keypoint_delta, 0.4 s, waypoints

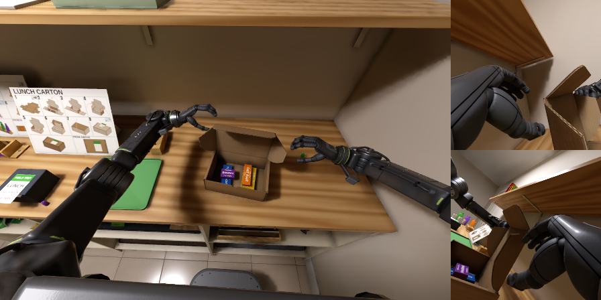R 249 452 360, -80 58 18, -52 -80 30, 50, tips 13 8 104, 18 71 105, 4 70 105, -11 71 102, -23 73 92. L -56 406 477, 89 41 -21, -46 81 -38, 50, tips 13 -8 105, 18 -71 105, 3 -71 105, -10 -71 102, -23 -73 92. Base. Head 3 50. Camera 632, 0 77 64, 100 0 0

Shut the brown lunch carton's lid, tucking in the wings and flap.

R499499501t500500500i500500500m500500500r500500500l501499500 L501501498501500500501500501t500499500i500500500m500500500r500500500l500501500 B500500500
